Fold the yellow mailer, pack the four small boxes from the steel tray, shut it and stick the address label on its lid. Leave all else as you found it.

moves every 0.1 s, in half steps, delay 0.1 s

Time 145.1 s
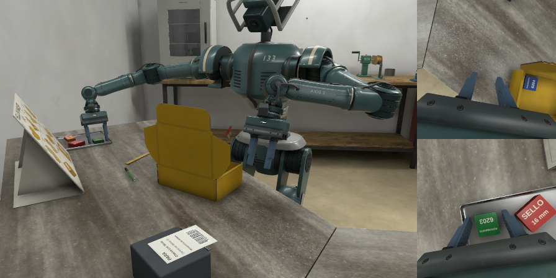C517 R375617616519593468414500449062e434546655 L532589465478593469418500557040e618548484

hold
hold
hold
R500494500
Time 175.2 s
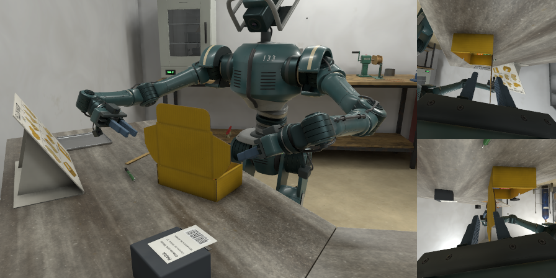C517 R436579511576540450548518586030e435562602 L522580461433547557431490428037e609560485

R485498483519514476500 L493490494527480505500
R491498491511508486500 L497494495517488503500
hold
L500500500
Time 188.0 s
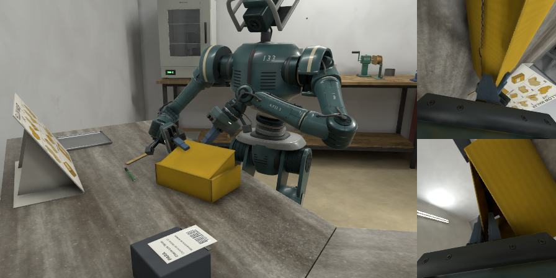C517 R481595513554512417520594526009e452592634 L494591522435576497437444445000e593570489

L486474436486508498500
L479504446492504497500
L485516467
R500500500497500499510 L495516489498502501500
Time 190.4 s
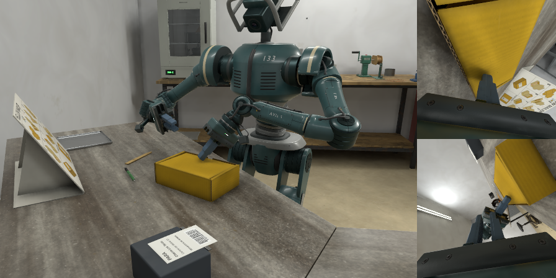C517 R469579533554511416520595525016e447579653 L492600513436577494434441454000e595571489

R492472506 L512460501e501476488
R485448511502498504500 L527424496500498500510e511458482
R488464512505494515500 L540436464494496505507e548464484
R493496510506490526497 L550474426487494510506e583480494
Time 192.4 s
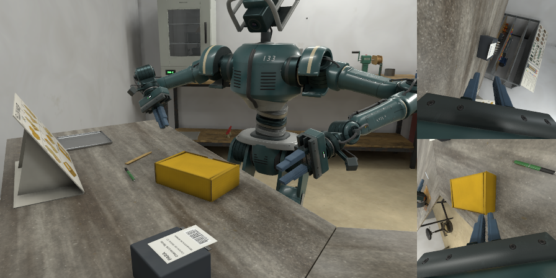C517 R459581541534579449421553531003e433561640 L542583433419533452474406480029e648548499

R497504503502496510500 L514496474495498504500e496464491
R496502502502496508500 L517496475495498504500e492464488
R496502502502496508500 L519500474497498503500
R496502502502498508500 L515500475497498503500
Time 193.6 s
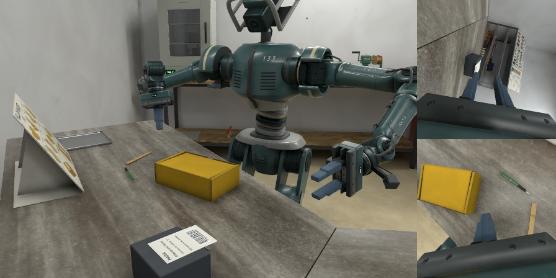C517 R454583543508591460403517519000e431559633 L554580413418518445485402490032e643538495

R500500500
hold
B501502496
B503508483
B506516465
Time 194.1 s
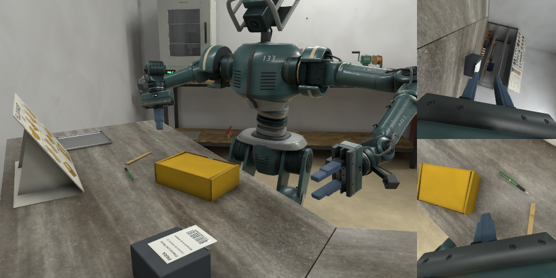C517 R454583543507591460403516520000e431559633 L554580413418518445485402490032e643538494

B509523450
B512528440
B513530437
B512528439
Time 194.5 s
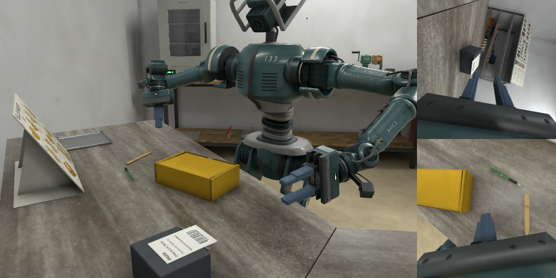C517 R453583550501591459407516533000e442559642 L533580407412518457484402493032e633538475

B509523449
B507517463
B504509481
hold
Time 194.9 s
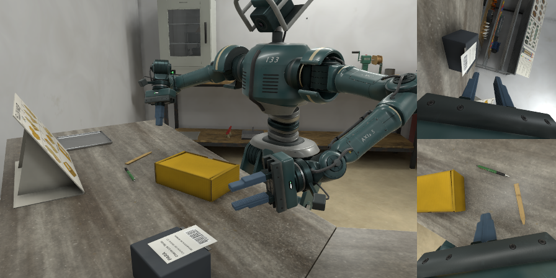C517 R452583557495591460413516547000e456559650 L509581404406518471483402495032e618538455

hold
hold
hold
hold
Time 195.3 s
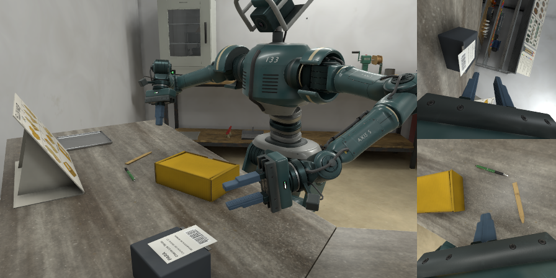C517 R452583558495591460414516548000e456559650 L508580404406518472483402495032e617538454

hold
L501504502
L503526503
L505550506
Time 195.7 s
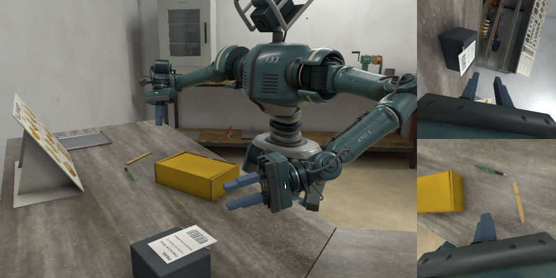C517 R452583558495591460414516548000e457559650 L508581404406518472483402495032e617538454

L503560505501498502500
L497558503
L484554499
L472548491
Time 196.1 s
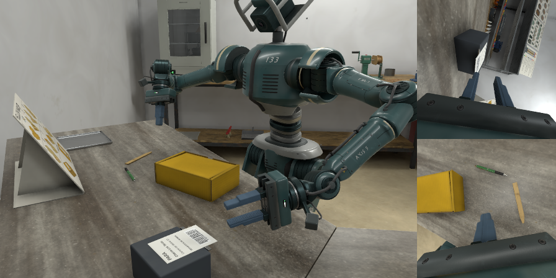C517 R452583558495591460414516548000e457559650 L508593405406517471484401495032e614544454

L464530488
L462514489
L462502489
L466500489
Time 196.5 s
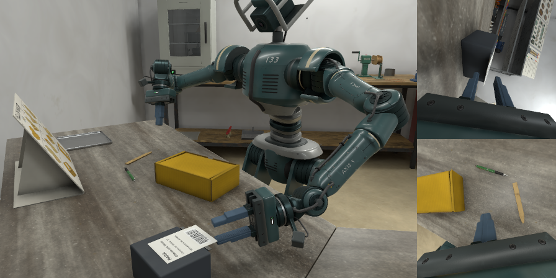C517 R452583558495591460414516548000e457559650 L501600403406517472484401495032e605548452

L479500492
hold
hold
L501500502500500500468
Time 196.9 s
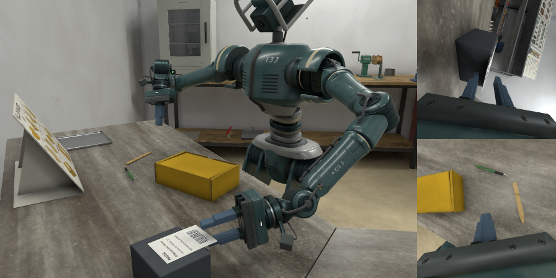C517 R452583558495591460414516548000e457559650 L496600401406517471484401495032e600549452

L500500500
hold
hold
hold
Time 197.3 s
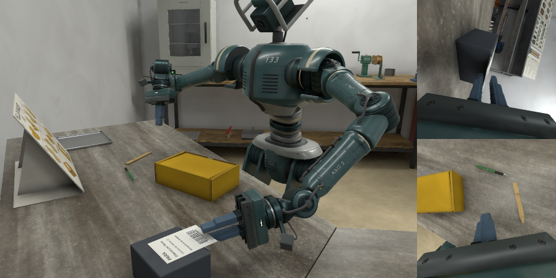C517 R452583558495591460414516548000e457559650 L496600401406517471484401495011e600549452

hold
L501502502
L508494503
L518484505
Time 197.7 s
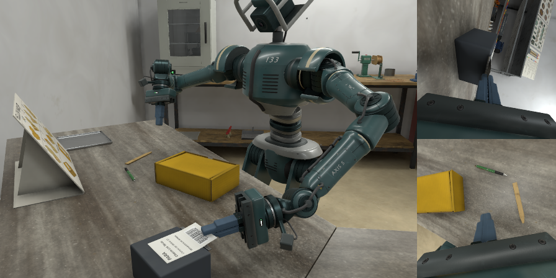C517 R452583558495591460414516548000e457559650 L496599401406516471485401494000e600549452

L523474507
L523474507
L523478507
L523474507e530478504
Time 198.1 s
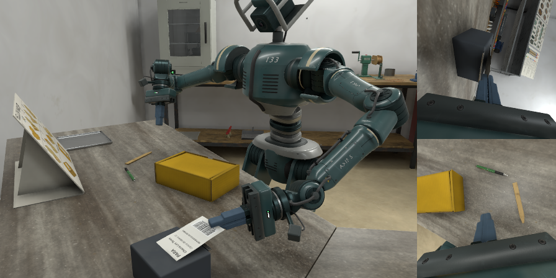C517 R452583558495591460414516548000e457559650 L500595402406517471484401495000e606546452

L527458510
L531442510
L533434509
L531436510
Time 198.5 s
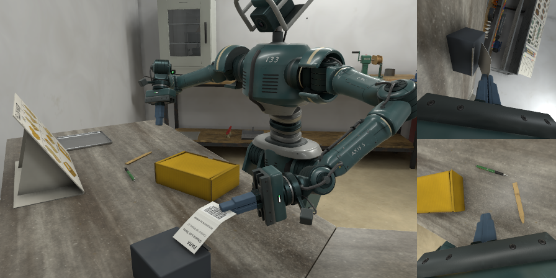C517 R452583558495591460414516548000e457559650 L506586404406517471484401495000e615541454

L519460507
L505488502
hold
hold
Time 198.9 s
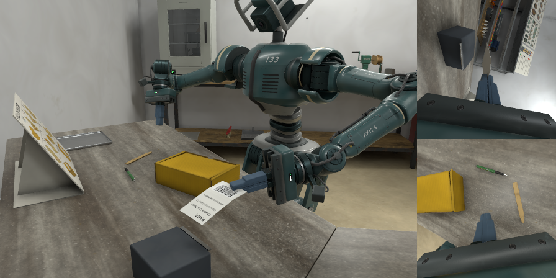C517 R452583558495591460414516548000e457559650 L510577406406517471484402495000e622538456

R499496478502498499500 L493500523
R498490457503494497500 L487500543500498500500
R498488448503492497500 L485502549
R498490448503494497500 L486502551500498500500
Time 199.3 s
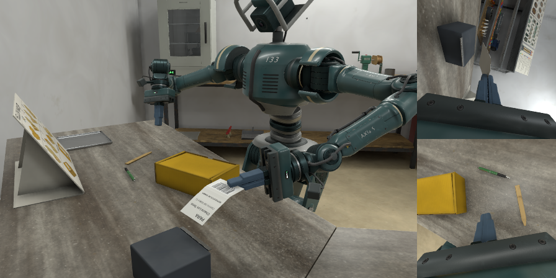C517 R451582553497592461413517546000e455561644 L509577410406517471484401495000e623539457

R497490451501494497500 L486498551
R498490453501494497500 L484500551
R498490453501494497500 L483500550498498501500
R495488443503492497500 L480500558
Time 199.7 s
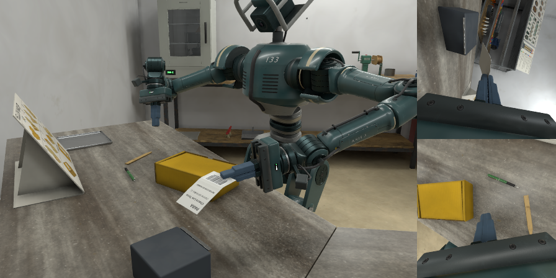C517 R451580542501593462411518542000e451562631 L506577421406517470484401494000e625541457

R494484426505490496500 L477500575500498500500e482486491
R495482409505488496500 L473502590500496500500
R495482408505488496500 L474502591499496498500
R496480405504488494500 L474504596501496497500
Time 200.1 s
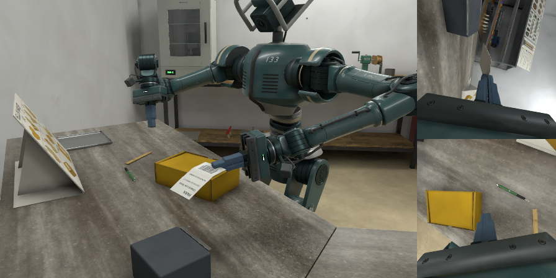C517 R450577527507594465409520536000e450559613 L501577437407516467485401495000e621539456

R494480406504488494500 L472502592500496500500
R496484425503490497500 L471502595500496500500
R498492463 L473500594e425502486
L471498595500498500500
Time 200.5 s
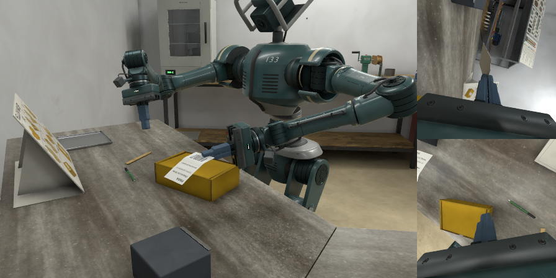C517 R449573507515594470407523528000e453552591 L494578458408517464484402494000e610540452

L472500597500496500500
L473502594500496500500
R499500498 L472502592500496500500e391520509
L472500592501496502500e388530521
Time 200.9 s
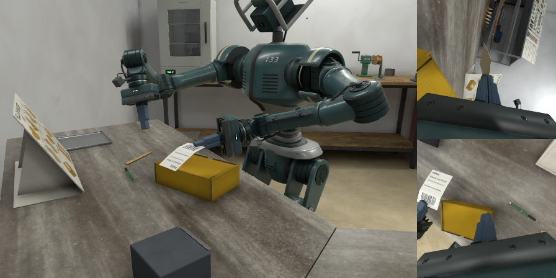C517 R449573506514594470407523528000e453552590 L488578479409518462484402494000e590543451

L471500595501496502500e398556532
L472500592500496500500e411574541
L471500595500496500500e410574553
L478500576e431558550
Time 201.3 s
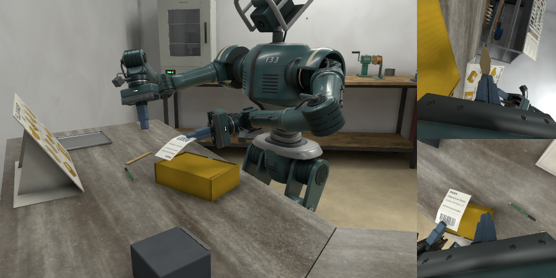C517 R449573506514594470407523528000e453552590 L482578500410517460484402493000e567553457

L489500538e469530528
L499500507500500500500
hold
hold
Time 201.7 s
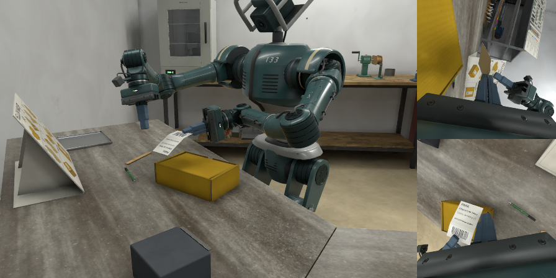C517 R449573506514594470407523528000e453552590 L479578510411517458484402493000e558561464

hold
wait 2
R498500501
hold
hold
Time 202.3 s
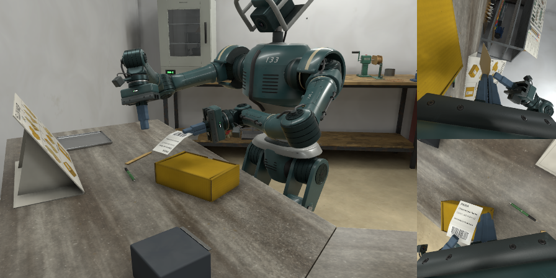C517 R449573506514594470407523528000e453552590 L479578510411517459484402493000e558561464

hold
B497499503
B486495512
L501500502 B471489524
B460484533
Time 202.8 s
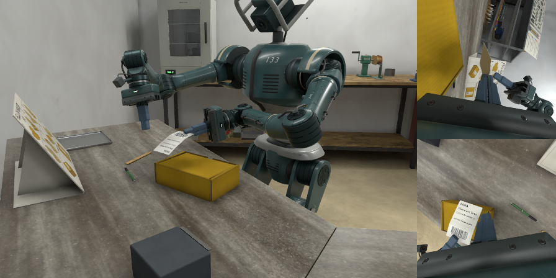C517 R451574506515594470407523527000e454552591 L481578510411518457484402492000e561561466

B456483536
B461485532
B473490523
B489496509
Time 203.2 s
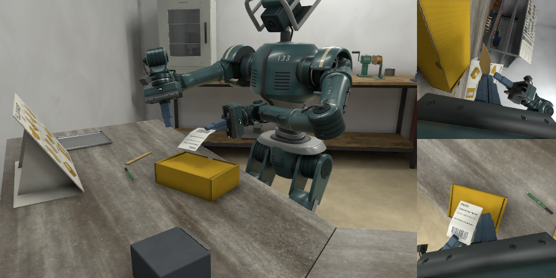C517 R469573512517594471404523517000e464552596 L499578519416517448485401491000e582561482

hold
hold
hold
hold
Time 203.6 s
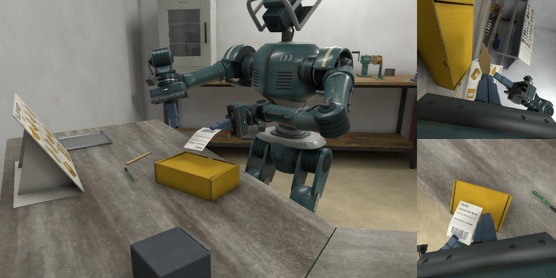C517 R471573512518594472404523516000e465552596 L501578520417517447485402491000e585561485

hold
hold
hold
L497500499e505512502
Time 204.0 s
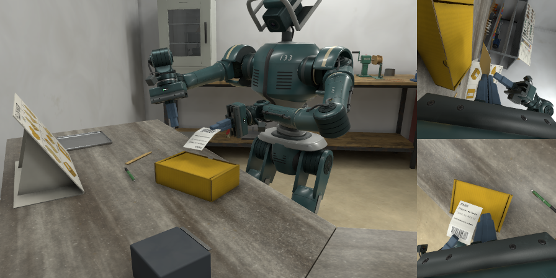C517 R472573512518594472404523516000e465552596 L501578520417517447485402491000e585561485

Le508516503
hold
hold
hold
R512522479 L487520491e510522507
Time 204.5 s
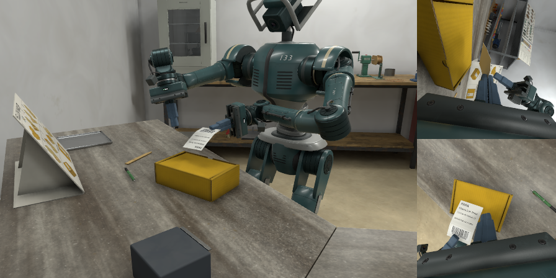C517 R472573512518594472404523516000e465552596 L501578520417517447485402491000e586563485

R523542459 L472538482e511534510
R526550452 L468546478
R526548452 L469544481
R527546454 L480542490
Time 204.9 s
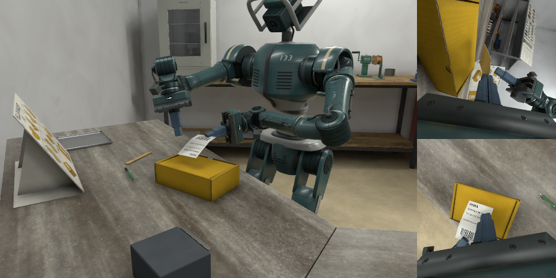C517 R476581505518594472404523516000e469554591 L496585516417517447485402491000e588568487

R525550455 L491542495
R514560474 L497538497
R505566491499500498500 L497536497e499510507
R500552500 L497522499
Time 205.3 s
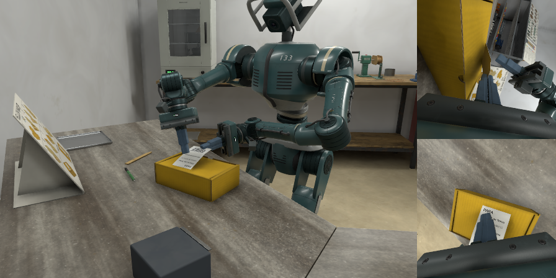C517 R481592497518594472404523516000e475557585 L493594514417517447485401491000e588572489

R500530500 L498508501
R500522500
R500520500
R498516501
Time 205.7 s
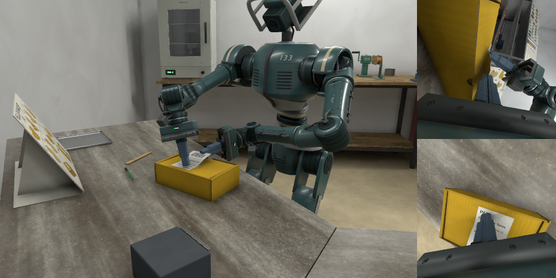C517 R481600497519594472404524515000e476561586 L493597514417517447485401491000e588573489

hold
hold
L500500500500500500511
hold
hold
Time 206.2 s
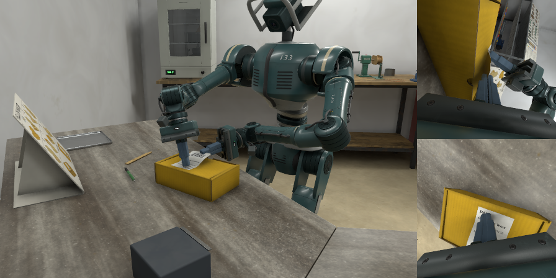C517 R481601497519594471404524515000e476562586 L493597514417517447486401491000e588573489

hold
L509500505
L525498515
L536498521
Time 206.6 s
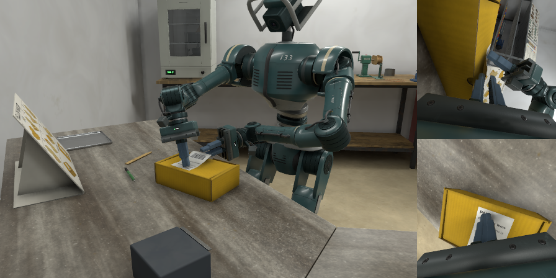C517 R481601497519594471404524515000e476562586 L494597515417517447486401491011e588573489

L539500522e510508502
R498502501 L534488522e505500497
R498484501 L525466515
R509478515 L518448511
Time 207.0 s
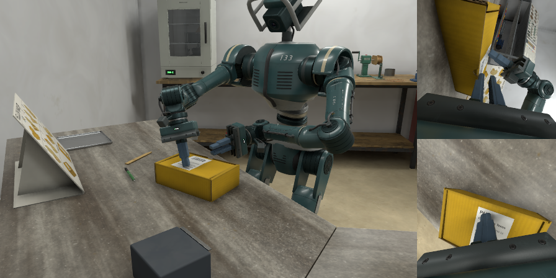C517 R481601497519594472404524515000e476562586 L502595520417517447485402491011e591574489

R533488542 L518444511
R535512548 L518444511e504502500
R518530525 L517446512e511522510
R504528505 L512460508e510524511
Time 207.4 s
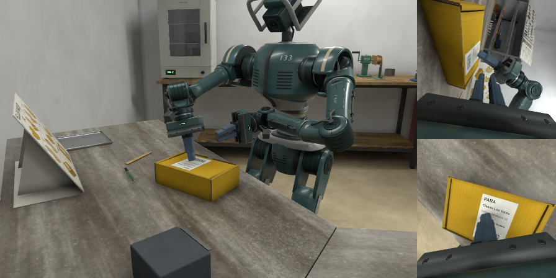C517 R485599504518594472404524515000e473565592 L506583523417517447485402491011e591573488

R500516500 L505480502e503514507
Le501504502
hold
hold
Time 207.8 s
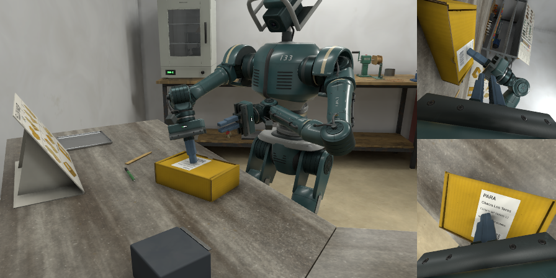C517 R486601504518594471404524515000e473566593 L508578524417517447485402491011e593576490

hold
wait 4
R500494500 L497502497
R504478505
R523480527e487498519 L500500500
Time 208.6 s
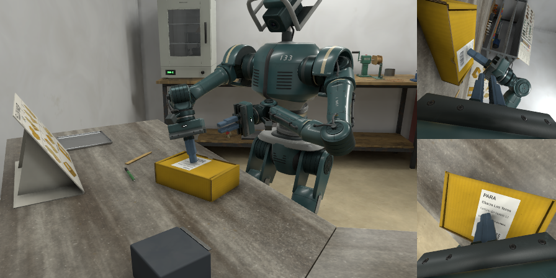C517 R486600504519594472404524516000e473566593 L507578524417517447485402491011e593576490

R539500550
R529524539
R511532515
R500524500
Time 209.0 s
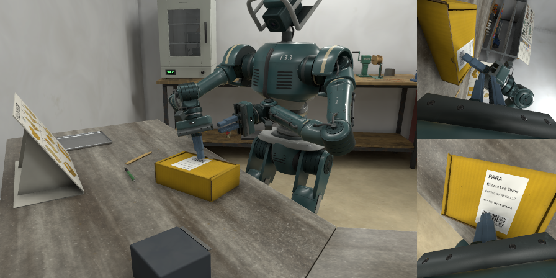C517 R492601512519594471404524516000e470568599 L507578524417517447485401491011e593576490

hold
hold
hold
hold
R500480500 L495488494500500500514e502508504
